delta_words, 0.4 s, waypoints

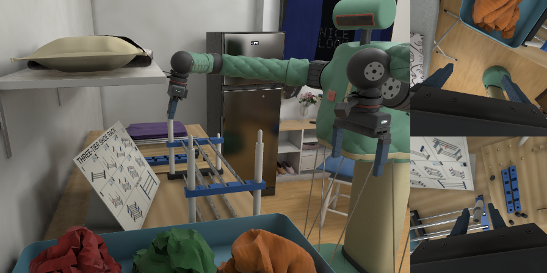R -139 312 1287, -25 97 -5, -22 -1 97, 42. L 345 285 714, 0 100 0, -40 0 92, 110. Base. Camera 590, 0 30 95, 100 1 0

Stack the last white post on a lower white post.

R right 30 up 12 away 29 L right 1 B500500500
